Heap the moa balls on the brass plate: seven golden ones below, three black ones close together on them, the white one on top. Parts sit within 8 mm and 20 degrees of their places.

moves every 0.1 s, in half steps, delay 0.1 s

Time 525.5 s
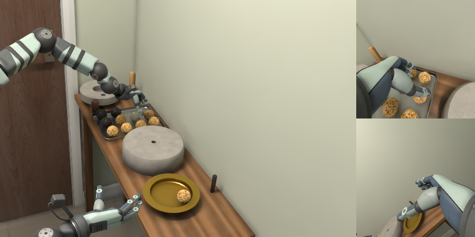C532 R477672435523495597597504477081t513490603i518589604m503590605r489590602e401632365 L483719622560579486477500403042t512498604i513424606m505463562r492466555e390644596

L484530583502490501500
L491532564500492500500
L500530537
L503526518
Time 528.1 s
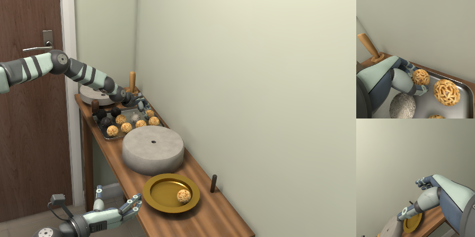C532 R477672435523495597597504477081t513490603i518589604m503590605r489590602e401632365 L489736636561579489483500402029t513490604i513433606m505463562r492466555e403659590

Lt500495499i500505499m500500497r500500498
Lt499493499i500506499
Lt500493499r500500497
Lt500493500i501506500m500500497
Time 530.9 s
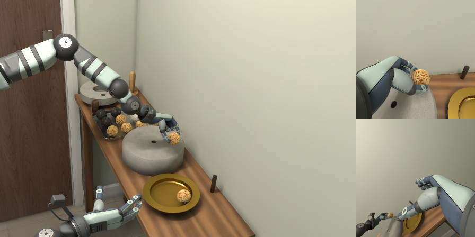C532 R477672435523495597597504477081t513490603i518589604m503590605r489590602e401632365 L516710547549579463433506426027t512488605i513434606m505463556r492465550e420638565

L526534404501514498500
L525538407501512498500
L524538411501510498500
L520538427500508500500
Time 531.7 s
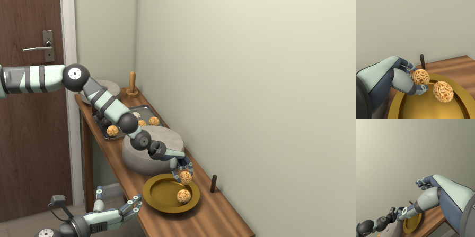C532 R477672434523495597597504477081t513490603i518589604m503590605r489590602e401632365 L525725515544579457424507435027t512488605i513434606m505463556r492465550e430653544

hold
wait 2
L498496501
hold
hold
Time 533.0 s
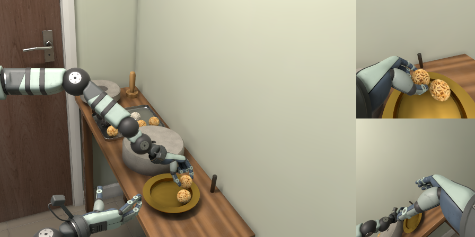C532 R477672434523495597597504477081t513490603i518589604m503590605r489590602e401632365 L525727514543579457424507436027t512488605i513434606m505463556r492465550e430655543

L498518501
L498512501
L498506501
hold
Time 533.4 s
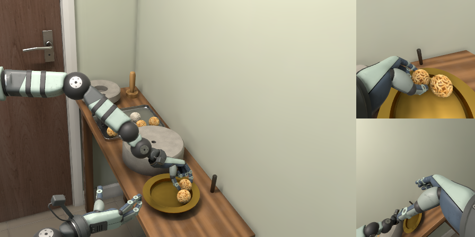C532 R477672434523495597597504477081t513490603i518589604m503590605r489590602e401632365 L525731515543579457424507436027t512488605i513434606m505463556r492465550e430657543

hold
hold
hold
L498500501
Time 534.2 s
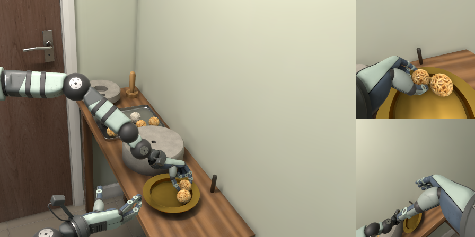C532 R477672434523495597597504477081t513490603i518589604m503590605r489590602e402632365 L525732515543579457424507436027t512489605i513434606m505463556r492465550e430658542

hold
L498500501t500497500i500503500
L498502501t500499500i500500501
L498504501t500501500i500499500
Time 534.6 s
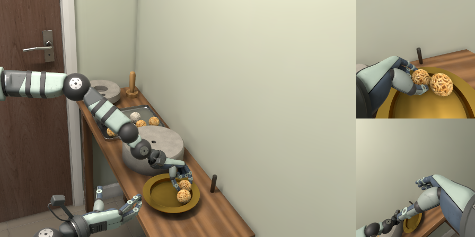C532 R477672434523495597597504477081t513490603i518589604m503590605r489590602e402632365 L525732515543579457424507436028t512489605i513434606m505463556r492465550e430658542

hold
L497502503t500501500i500499499
Lt500501500i500498500
L497498503t500505500i500495500
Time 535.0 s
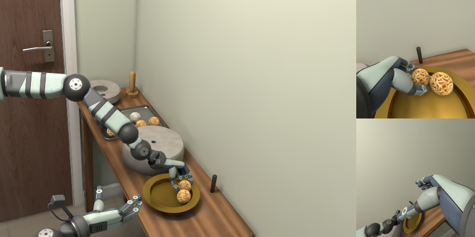C532 R477672434523495597597504477081t513490603i518589604m503590605r489590602e402632365 L525733515543579456424507436031t513491605i513432606m505463556r492465550e430658542

L497494503t500509500i500492500m500500503r500501502
L492482506i500493500m500500505r500501504
L489472509t500503500m500500505
L482458520m500500504r500500503
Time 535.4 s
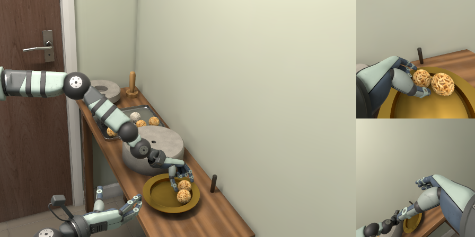C532 R477672434523495597597504478081t513490603i518589604m503590605r489590602e401632365 L524730516543579457424507436042t512499605i513425606m505464560r492466554e430655544

L474448534500496500500
L464446556500492500500
L458452576498488499500
L454460593498484501500
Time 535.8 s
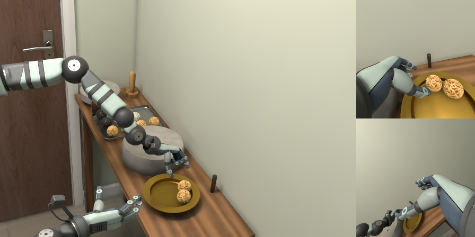C532 R477672434523495597597504478081t513490603i518589604m503590605r489590602e401632365 L518720526546579459427507432041t513498605i513424606m505464562r492466555e426644555

L454468599498480501500
L455476602499478502500
L455482604499478502500
L455486604499476502500e462490556
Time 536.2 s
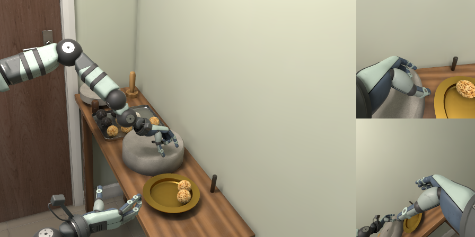C532 R477672434523495597597504478081t513490603i518589604m503590605r489590602e401632365 L509714548551579465438505421041t513498605i513424606m505464562r492466555e418637569

L456490606499474502500e460496553
L459494605498474501500
L459496605497472503500
L459498605497472503500
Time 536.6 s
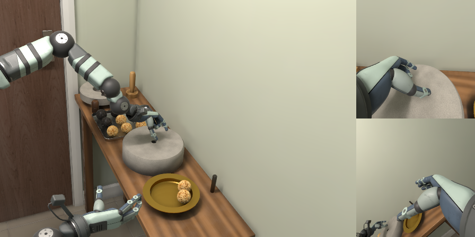C532 R477672435523495597597504478081t513490603i518589604m503590605r489590602e401632365 L501713570555579474454503411041t513498605i513424606m505464562r492466555e409636579

L459502605499474502500
L461506605499474502500
L465510606499474502500
L467514605499476502500
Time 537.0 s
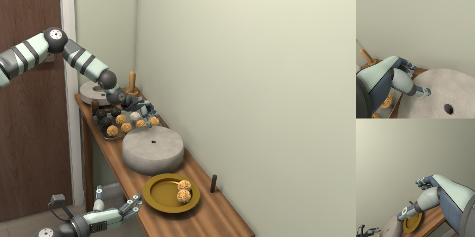C532 R477672435523495597597504478081t513490603i518589604m503590605r489590602e401632365 L493714592558580484472501404041t513498605i513424606m505464562r492466555e403637586

L467520605499478502500
L472526602498480501500
L478532596498482501500
L487538577500486500500
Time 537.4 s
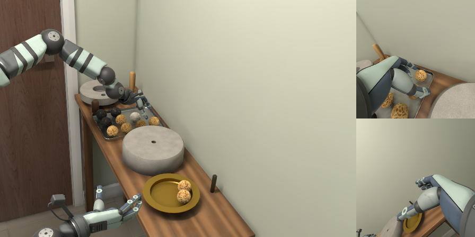C532 R477672435523495597597504477081t513490603i518589604m503590605r489590602e402632365 L488720614559581492486500401041t513498605i513424606m505464562r492466555e399642590

L497542557500490500500
L504538532500494500500
L506528514
L505514504
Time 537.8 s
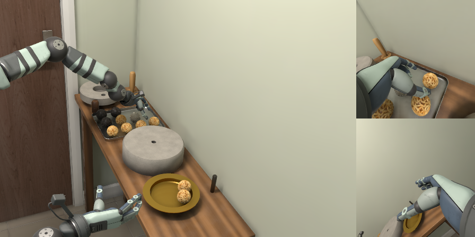C532 R477672435523495597597504477081t513490603i518589604m503590605r489590602e402632365 L488728623559581495491500400041t513498605i513424606m505464562r492466555e403648589

hold
hold
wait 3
L499498498
hold
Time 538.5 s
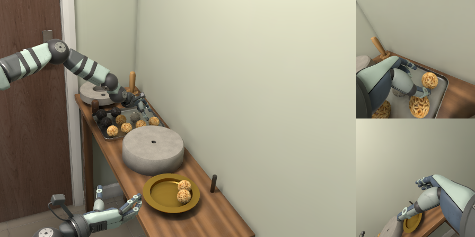C532 R477672435523495597597504477081t513490603i518589604m503590605r489590602e402632365 L489729623559581495491500400041t513498605i513424606m505464562r492466555e403649589

hold
hold
L509514498t500498500i500501500
L522528496502500501500t500496500i500503500
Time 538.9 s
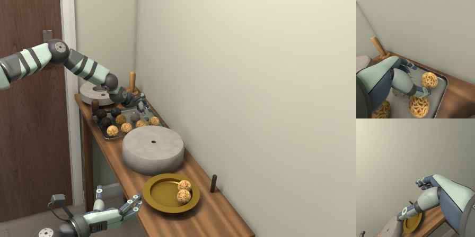C532 R477672435523495597597504477081t513490603i518589604m503590605r489590602e402632365 L490730622559581495491500400041t513497605i513424606m505464562r492466555e404649588

L524532496
L519524497t500497500i500503500
L511516499t500497500i500503500
L504508499t500497500i500503500
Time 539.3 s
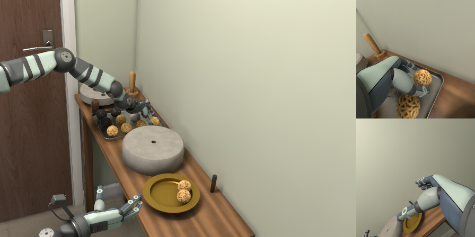C532 R477672435523495597597504477081t513490603i518589604m503590605r489590602e401632365 L494736622558581495491500400035t512493605i513428606m505464562r492466555e409655584

Lt500497500i499503500
L498500499t500497500i499503500
Lt500497500i500503500
Lt500496500i500504500
Lt500496500
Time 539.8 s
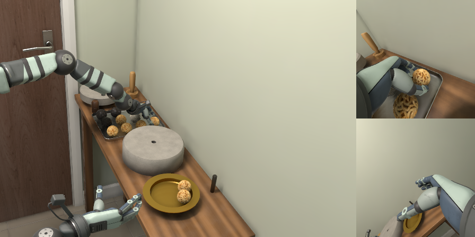C532 R477672435523495597597504477081t513490603i518589604m503590605r489590602e401632365 L495736622559581495491500400029t512489605i512432606m505464562r492466555e410656583

Lt500498500
Lt501495499i501505499m500500498r500500498
Lm500500497
Lt501494499i501507499r500500497
L498498499t500494500m500500497
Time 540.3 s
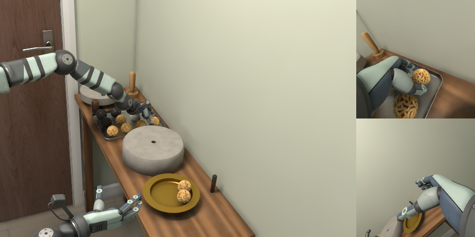C532 R477672435523495597597504477081t513490603i518589604m503590605r489590602e401632365 L495736622558581495491500400028t513489604i513433605m505463560r492466553e410656583

Lm500500497r500500498
Lr500499498
hold
hold
L499480498
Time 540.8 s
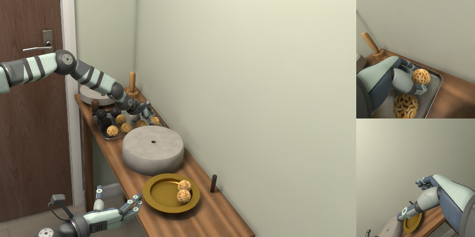C532 R477672435523495597597504477081t513490603i518589604m503590605r489590602e401632365 L495736622558581495491500400028t513489605i513433605m505463557r492465550e410656583

L498462493
L498442485500502500500
L501428473500504500500
L505422452500506500500e486452505
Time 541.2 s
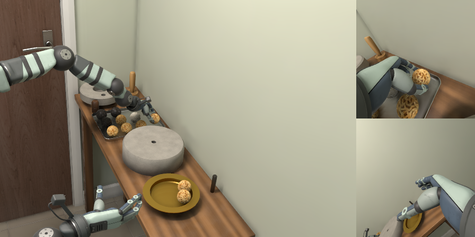C532 R477672435523495597597504478081t513490603i518589604m503590605r489590602e401632365 L495728620559581495490500400028t513489605i513433605m505463557r492465550e407648585

L509424430500508500500
L512434410499510498500
L513448398499510498500
L513464392500510500500
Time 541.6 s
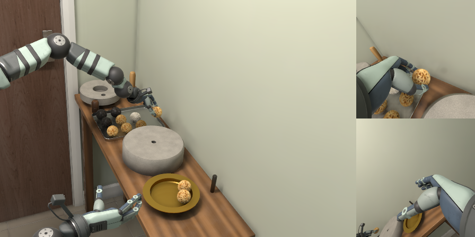C532 R477672435523495597597504477081t513490603i518589604m503590605r489590602e401632365 L497713604559580491484500401028t513489605i513433605m505463557r492465550e406639584

L516474390500512500500
L516482390500512500500
L514488390500512500500
L514494388499514498500
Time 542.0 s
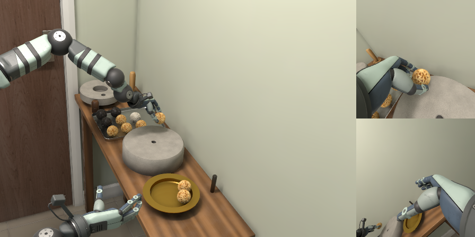C532 R477672435523495597597504477081t513490603i518589604m503590605r489590602e401632365 L501708578558580486475500403028t513489605i513433605m505463557r492465550e412634576

L514500388499514498500
L514504388498514499500
L514506388500512500500e539510442
L514510388500512500500
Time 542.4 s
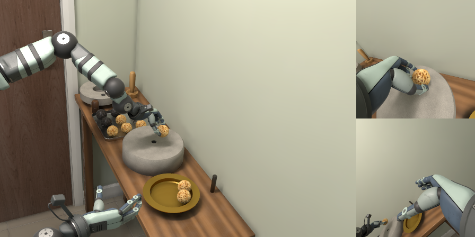C532 R477672435523495597597504477081t513490603i518589604m503590605r489590602e401632365 L504709557557580480467500406028t513489605i513433605m505463557r492465550e419634565

L514514390499512498500
L513518392499512498500
L513520392498512499500
L515522392500512500500
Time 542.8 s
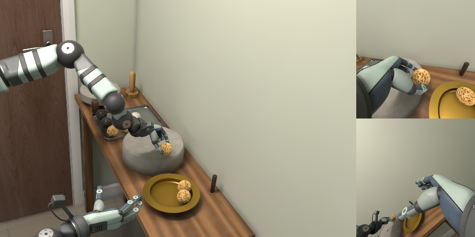C532 R477672434523495597597504477081t513490603i518589604m503590605r489590602e401632365 L507712534556579475459500409028t513489605i513433605m505463557r492465550e426637551

L515526394501510498500
L512530395501510498500
L512530404498508499500
L510530418498506499500
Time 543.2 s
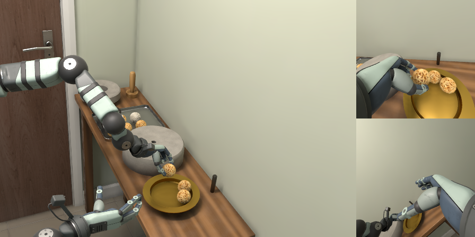C532 R477672434523495597597504477081t513490603i518589604m503590605r489590602e401632365 L510718511554579471452500412028t513489605i513433605m505463557r492465550e430644534

L508530434
L504526455501502498500
L501520473
L499510489
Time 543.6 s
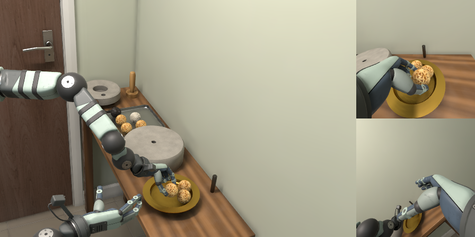C532 R477672434523495597597504477081t513490603i518589604m503590605r489590602e401632365 L512724498554579470450500413028t513489605i513434605m505463557r492465550e430651524

hold
L498498501
hold
L498500501
L497512503499502502500
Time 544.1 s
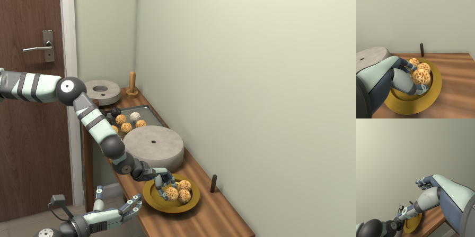C532 R477672434523495597597504478081t513490603i518589604m503590605r489590602e401632365 L512725497554579470450500413028t513489605i513434605m505463557r492465550e430652523

L497524503
L496526505
L497520503
L498512501
